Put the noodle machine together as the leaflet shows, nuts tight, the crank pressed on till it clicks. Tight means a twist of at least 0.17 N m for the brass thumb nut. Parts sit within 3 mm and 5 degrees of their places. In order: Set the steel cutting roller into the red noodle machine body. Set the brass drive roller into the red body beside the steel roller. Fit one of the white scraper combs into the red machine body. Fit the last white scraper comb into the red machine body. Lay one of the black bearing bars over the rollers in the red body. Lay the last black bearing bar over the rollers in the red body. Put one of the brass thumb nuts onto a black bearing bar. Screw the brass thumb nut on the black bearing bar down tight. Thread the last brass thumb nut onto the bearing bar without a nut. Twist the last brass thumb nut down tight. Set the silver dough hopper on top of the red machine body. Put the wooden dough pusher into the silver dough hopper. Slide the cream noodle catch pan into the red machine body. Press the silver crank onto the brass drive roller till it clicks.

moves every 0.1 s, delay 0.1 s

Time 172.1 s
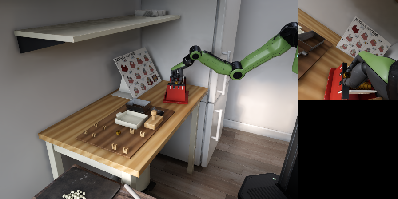C524 R542624598500600500416500554009t515530624i515563625m506544570r490540561e631604591

Rm500500497r500501497
hold
hold
Rt502515496m500500497r500501498
hold
hold
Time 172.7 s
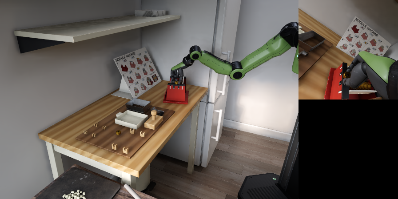C524 R542624598500600500416500554009t515530624i515563625m506544565r490542557e631604591

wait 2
Rt501510497i502490497m500500501r500500501
Rt500497500i500503500m500500502r500499502
Rt499495500i501505500m500500503r500499503
Rt495497500i505503500m500500503
Rt489501500i511499500r500500502
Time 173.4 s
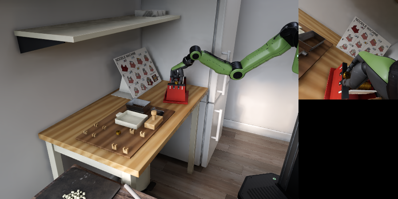C524 R542624598500600500416500554014t515526624i516566625m506544566r490541558e631604591

Rt486506500i513495500m500500502
Rt489508500i510493500r500500502
Rt497509500i503491499m500500502
Rt506512499i496488497
Rt511514498i492485495
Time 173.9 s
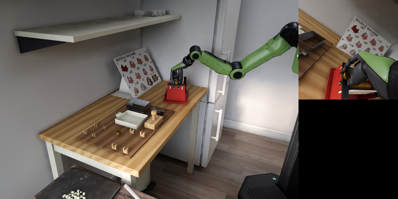C524 R542624598500600500416500554002t500534624i530558625m506544568r490541561e631604591

Rt513509499i493489496m500500501r500500501
Rt513509499
Rt514509498i495489496
Rt513511497i495489495
Rt513512496i494489495
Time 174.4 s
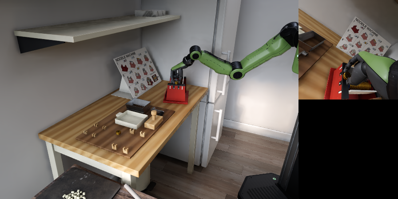C524 R542624598500600500416500554004t504533625i526558626m506544570r490541562e631604591

Rt513513496
Rt513514495i495487494
Ri496486495
Rt511516495
Rt505499500i496501500m500500501
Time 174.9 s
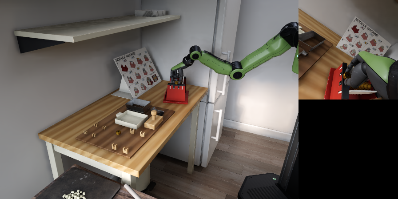C524 R541624598500600500416500554008t510530624i518562625m506544570r490541562e631604591

Rt505496500i498504500
Rt504495500i499505500
Rt499497500i503503500
Rt491500500i508500500
Rt487505500i513496500
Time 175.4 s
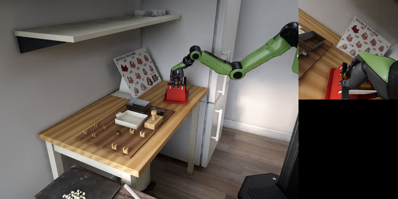C524 R542624598500600500416500554016t513525624i517567626m506544571r490541562e631604591

Rt487508500i512493500
Rt494509500i506492499
Rt503511499i498489497
Rt510514498i493486496
Rt512514498i493486496
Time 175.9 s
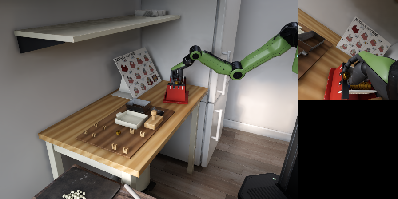C524 R542624598500600500416500554001t501535624i529557625m506544571r490541562e631604591

Rt513509499i495489497
Ri495490496
Rt513509498i494489495
Rt513510497i493489495
Rt515511496
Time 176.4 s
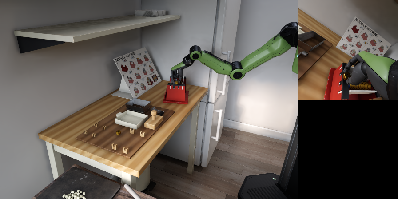C524 R541624598500600500416500554002t503534624i525558626m506544571r490541562e631604591

Ri494488495
Rt516513496
hold
Ri498487495
Rt509497501i497504500
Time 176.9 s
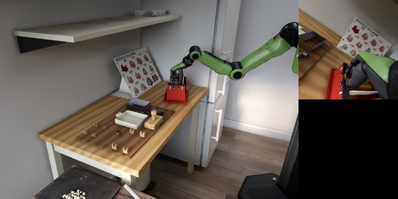C524 R541624598500600500415500553007t505531624i519561626m506544571r490541562e631604591

Rt509494501i498507500
Rt506495500i501505499
Rt497498500i506502500
Rt490503500i511497500
Rt487506500i512494500
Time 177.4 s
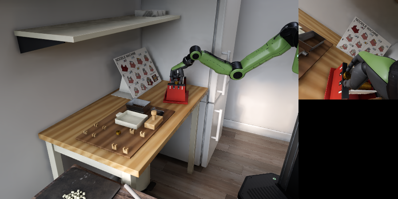C524 R542624598500600500416500554015t510525624i520567625m506544571r490541562e631604591

Rt491508500i508492500
Rt499510500i501491499
Rt508513499i495487497
Rt512515498i492485495
Rt514509499i494489496
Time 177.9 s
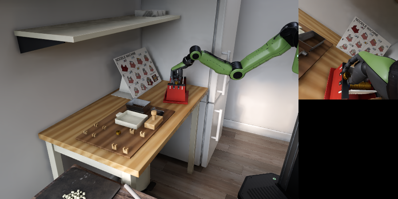C524 R542624598500600500416500554000t501535625i528557625m506544571r490541562e631604591

hold
Ri495489496
Rt512510498
Rt512511497i494489495
hold
Rt513512497
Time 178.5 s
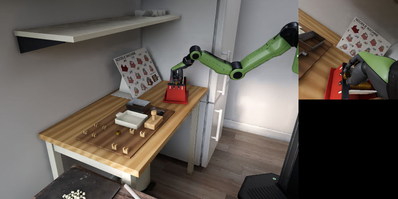C524 R541624598500600500416500554004t504533624i525559626m506544571r490541562e631604591

Ri496488495
hold
Rt503498500i499502500
Rt501495500i501505500
Rt500495500i502505500
Rt498498500i503502500
Rt496501500i505499500
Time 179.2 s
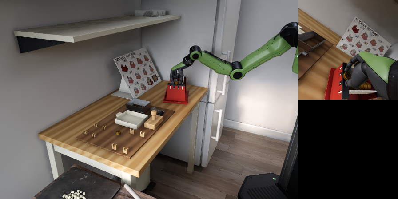C524 R542624598500600500416500554012t505528624i524565626m506544571r490541562e631604591

Rt494504500i506496500
Rt494505500i505496500
Rt499507500i500494499
Rt506511499i495490497
Rt512514498i492485495
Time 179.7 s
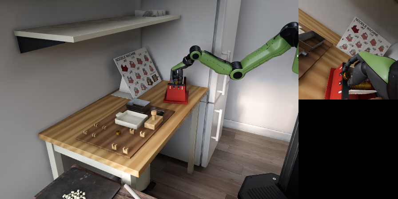C524 R542624598500600500416500554003t499534624i530559625m506544571r490541562e631604591

Rt514509499i494488496
hold
Ri495489496
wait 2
Ri495489496
Rt512510498
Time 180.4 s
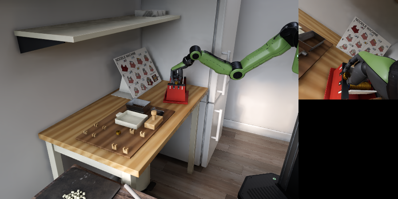C524 R542624598500600500416500554002t503534625i526559626m506544571r490541562e631604591

Rt512510498
hold
Rt509514497i496487495
Rt505508499i498492497
Rt499500500i502500499
Rt498497500i504504500
Rt501495500i501505500
Rt505494500i495506500
Rt510494500i490505500
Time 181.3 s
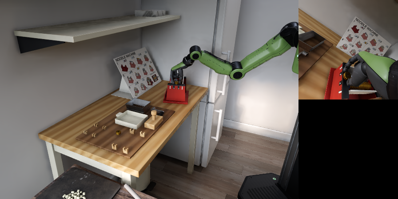C524 R542624598500600500416500554007t502531624i528562625m506544571r490541562e631604591

Rt511496500i489504500
Rt499501500i501500500
Rt502500500i498501500m500499503r500499503
Rt503500500i497501500m500499504r500499505
Rt506500500i495501500r500499504
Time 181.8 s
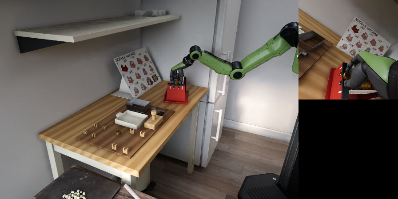C524 R542624598500600500416500554014t509527624i521567626m506544571r490541562e631604591

Ri497500500
hold
hold
Rt500505500i500494500
hold
Rt500505500i500494500
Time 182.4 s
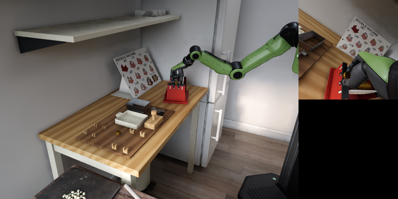C524 R542624598500600500416500554011t515528625i515565626m506543574r490540566e631604591

Rt500502499i500497499
Rt500508498i501492498m500500499r500500499
Rt501513496i502487496m500500497r500500497
Rt501515495i502485495
Rt502516495i503485495m500500497r500500497
Rm500500497r500500497
Rm500500497
Ri502485495m500500497r500500497
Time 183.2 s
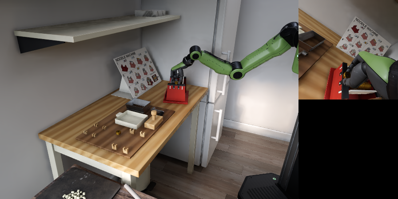C524 R542624598500600500416500554009t515530624i516563626m506544571r490540562e631604591

hold
Rt501515496m500500497r500501497
hold
hold
Rm500500497r500501498
hold
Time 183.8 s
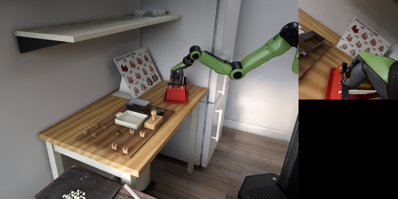C524 R542624599500600500416500554009t515530624i516563626m507544566r490541558e631604591

hold
Rm500501499r500502499
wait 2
Rt501512497i501489497m500500501r500499501
Rt500498500i500502500m500499502r500499502
Rt499495500i501505500m500499503r500499503
Rt495496500i505503500m500500503
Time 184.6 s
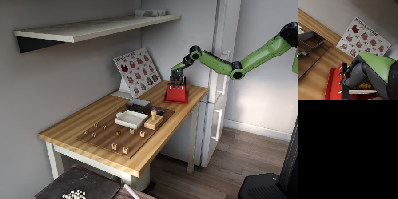C524 R542624598500600500416500554011t515528624i515564626m507544564r490543557e631604591

Rt489500500i510500500m500500503r500499502
Rt486505500i513495500r500499502
Rt488508500i511493500m500500502
Rt497509500i504491499
Rt506512499i496488497r500500501
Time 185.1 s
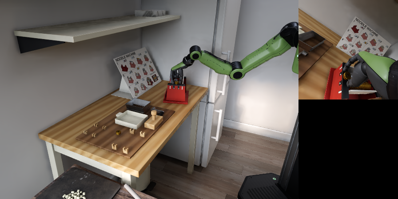C524 R542624598500600500416500554007t499531625i530561626m507544568r490541560e631604591

Rt512515498i492485496m500500501
Rt514510499i494489497
Ri494490496r500500501
Rt513509498
Rt513511497i493489495m500500501
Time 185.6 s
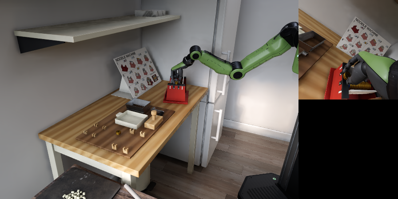C524 R542624598500600500416500554002t504534625i527557626m507544569r490541561e631604591

Rt513512496
Rt514513496i494488495
Rt515514495i495487494
Ri495487494
hold
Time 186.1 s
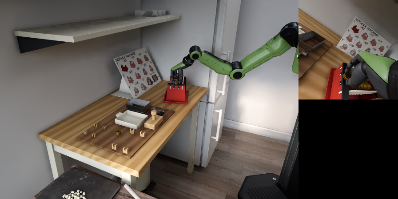C524 R541624598500600500416500554006t506531624i520561626m507544570r490541561e631604591

Rt510499500i496502500
Rt510496500i498504500
Rt508495500i499505500
Rt501497500i501503500
Rt492499500i508501500
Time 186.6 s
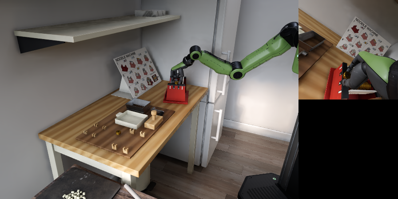C524 R542624598500600500416500554014t516526624i515566626m507544570r490541561e631604591

Rt486504500i513496500
Rt485507500i514493500
Rt492509500i508492499
Rt502511500i499490498
Rt510514499i493486496
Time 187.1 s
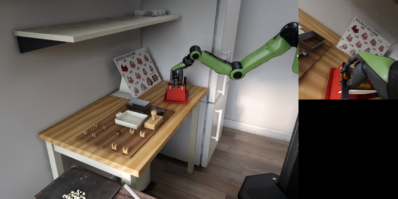C524 R542624598500600500416500554004t500533624i531559625m507544570r490541561e631604591

Rt512514498i492486496
Rt513509499i494490497
Rt513509498i494490496
Ri494490495
Rt513511497i494489495
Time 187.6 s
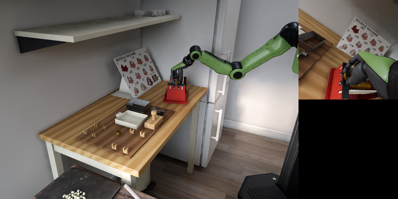C524 R542624598500600500416500554002t504533625i526557626m507544570r490541561e631604591

Rt514512496i494489495
Rt514514495i494488495
Rt515514495i495488495
Rt514515495i496486495
Ri498486495
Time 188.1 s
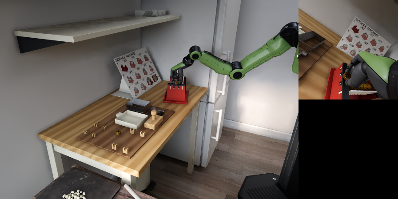C524 R541624598500600500416500554007t507531624i520561626m507544570r490541561e631604591

Rt509498501i496503500
Rt508495501i499506500
Rt505495500i500505500
Rt497498500i506502500
Rt488502500i511498500
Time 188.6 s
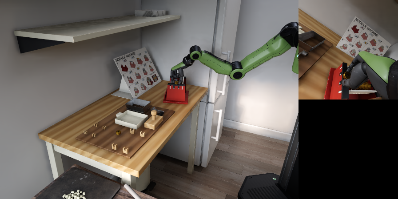C524 R542624598500600500416500554014t515526624i516567626m507544570r490541561e631604591

Rt485506500i514494500
Rt489508500i510493500
Rt498510500i503491499
Rt507513499i495487497
Rt512515498i492485495
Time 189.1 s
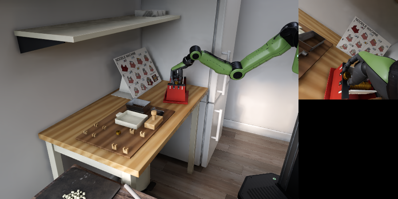C524 R542624598500600500416500554002t501534625i530558625m507544570r490541561e631604591

Rt514509499i494489496
Ri494490496
hold
Rt512510498
Rt512511497i495490495
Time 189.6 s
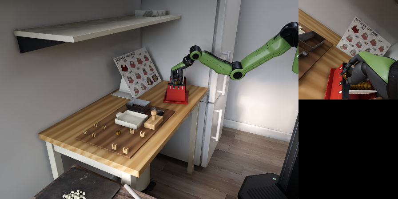C524 R541624598500600500416500554002t504533625i526557626m507544570r490541561e631604591

hold
Rt513512497i495489495
hold
Rt513513497i496489496
Rt509514496
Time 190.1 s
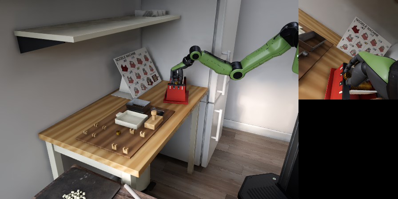C524 R541624598500600500416500554005t506532625i524559625m507544570r490541561e631604591

Rt505506498i499496498
Rt500497500i501504500
Rt500495500i501505500
Rt503495500i499505500
Rt505496500i496504500
